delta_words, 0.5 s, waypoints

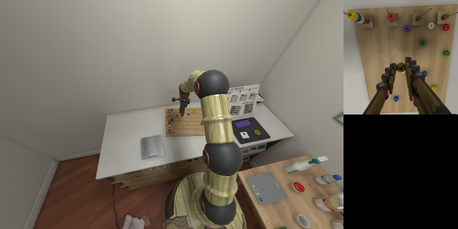R 94 777 648, 0 100 1, -3 -1 100, 20. Base. Head -11 51. Camera 1746, 0 78 63, 100 0 0

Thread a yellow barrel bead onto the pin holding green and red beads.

R left 99 up 37 near 23 tipaway 0 close 5 B500500500
